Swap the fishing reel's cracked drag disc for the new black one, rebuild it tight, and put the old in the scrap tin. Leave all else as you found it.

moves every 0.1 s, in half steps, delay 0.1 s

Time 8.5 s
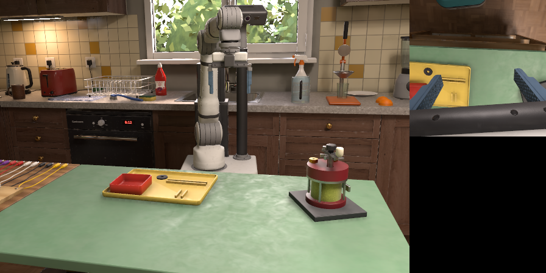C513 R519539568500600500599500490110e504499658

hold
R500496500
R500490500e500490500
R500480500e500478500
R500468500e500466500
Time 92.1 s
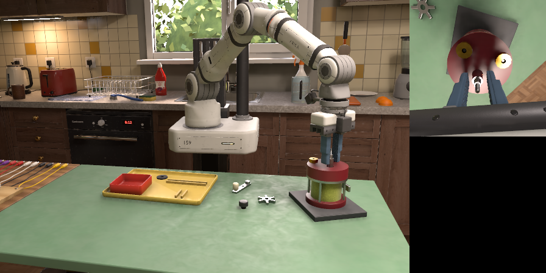C513 R579574488500600500587500550027e537482564

R500500500500500500473
hold
hold
hold
hold
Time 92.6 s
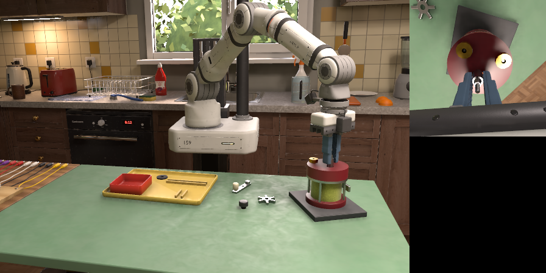C513 R579574488500600500587500550015e537482564

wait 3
R500484500
R500468500
R500446500
R500434500
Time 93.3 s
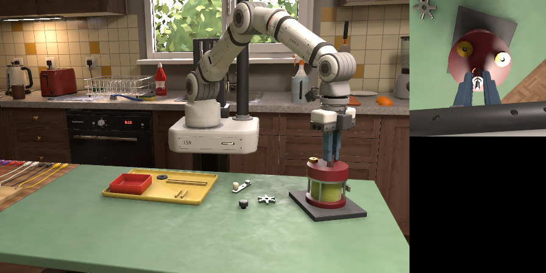C513 R579570488500600500587500550015e536480565

R500426500
R494432499500502500500
R474452493500514500500
R445478485500526500500
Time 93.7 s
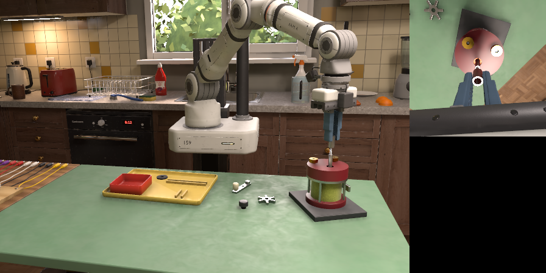C513 R578556488500600500587500549015e534476567

R413500475500542500500
R388516470500552500500
R376532466501558502500
R377544464500560500500
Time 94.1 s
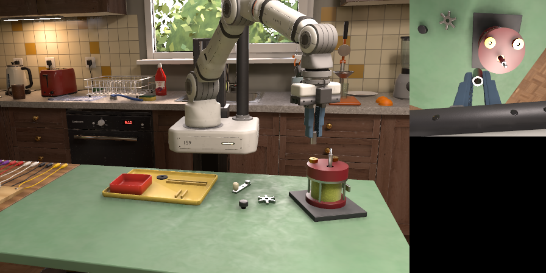C513 R560557483501600500598499520015e524473565

R387560468500560500500
R393572471498560501500
R406588475499558503500
R422604479501558502500
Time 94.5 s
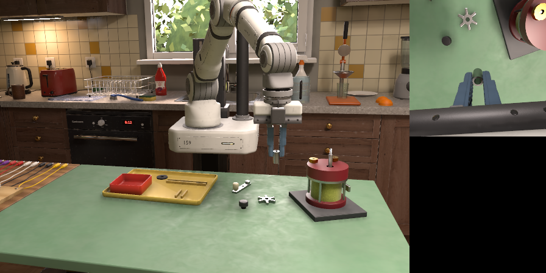C513 R537570477500600500597500478015e515477559

R448616486500558500500
R469616492498554501500
R487596499498534501500
R496570500
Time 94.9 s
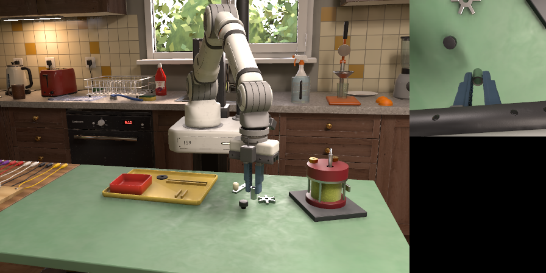C513 R527590474500600500584500445015e513485552

R498544501
R500528500500500500500
R500512500
hold
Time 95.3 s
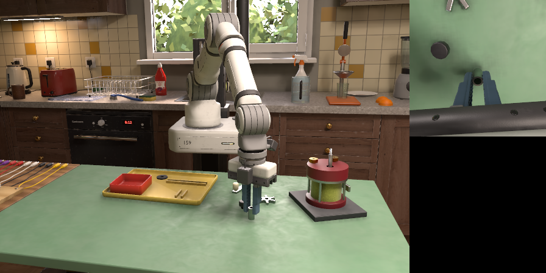C513 R527601474500600500580500440015e513491549

hold
R501504502500500500512
hold
hold
hold
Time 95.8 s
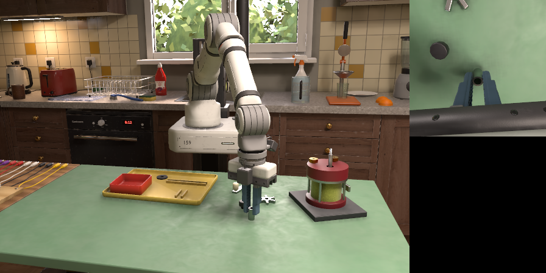C513 R527602474500600500580500440022e513491549

R500500500
hold
hold
hold
R500482500
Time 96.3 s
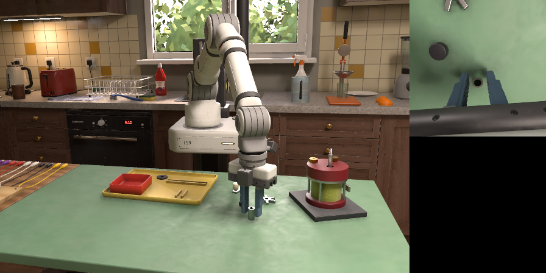C513 R527602474500600500580500440027e513491549

R500462500500502500503
R507424503500518500500
R513396506500536500500
R529380512500548500500
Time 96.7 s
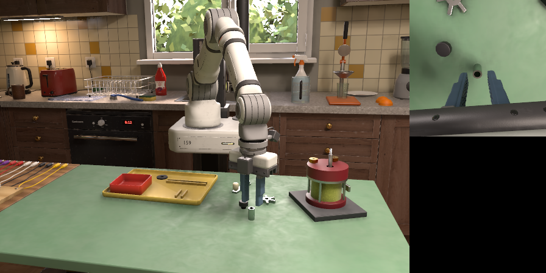C513 R528589474500600500572500431030e513484553

R546386520500550500500
R569400530500550500500
R583414537500550500500
R598434542500550500500
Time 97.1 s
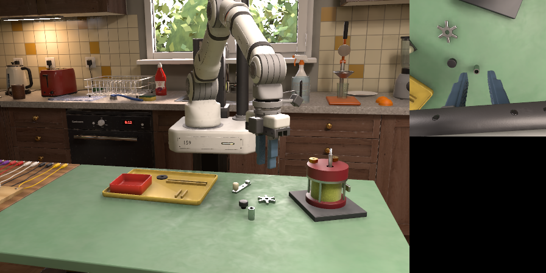C513 R540568480500600499544499410030e517474562

R607450545500550500500
R614470548500552500500
R616480552502552499500
R616494552502550499500
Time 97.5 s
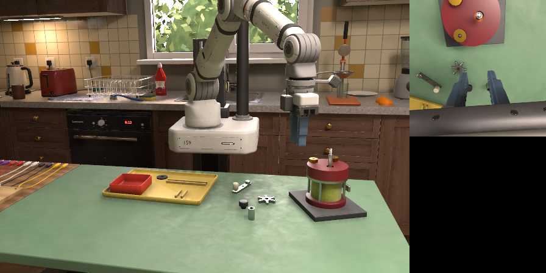C513 R563560489500600500510500400030e527471569

R614502548500548500500
R597508540500542500500
R573508532500532500500
R538506518500518500500
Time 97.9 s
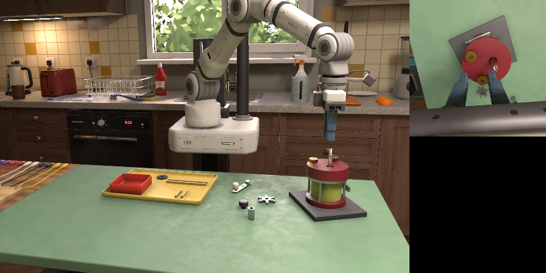C513 R583561498500600500481500402030e536473572

hold
hold
R499500498
R500504500
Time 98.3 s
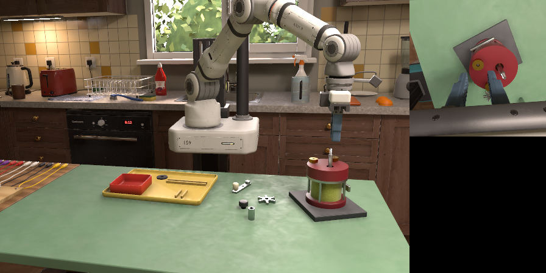C513 R584562499500600500478500403030e537473572

R500526500
R499550498
R499562498
R499556498
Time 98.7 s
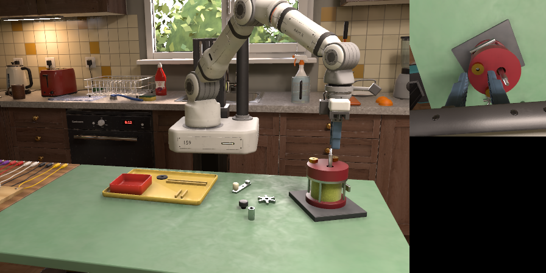C513 R584570498499600500478500402030e538476570

R498540501
R500522500
R500510500
hold
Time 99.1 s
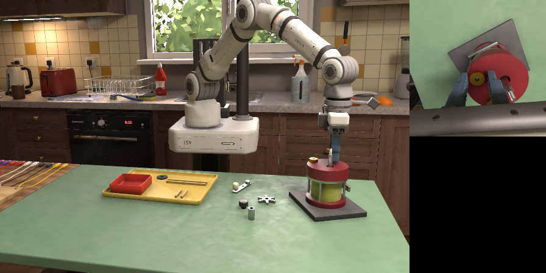C513 R584576498500600500478500402030e539478569

hold
R501498502499500498470
hold
hold
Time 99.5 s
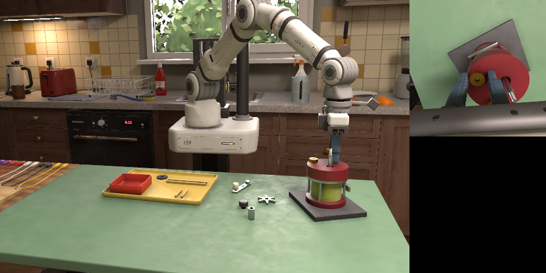C513 R584576498500600499478500402029e539477569

hold
hold
hold
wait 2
R500500500501452502500
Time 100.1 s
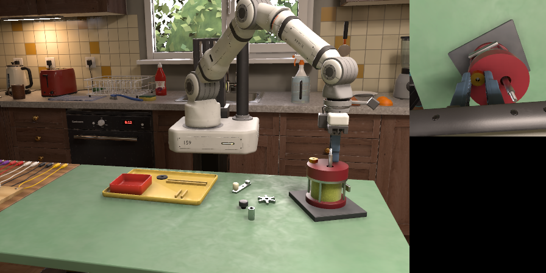C513 R584576498500600499478500402020e539477569

R500500500501402502500
R500500500502374499500
R500500500502374499500
R500500500500374500500
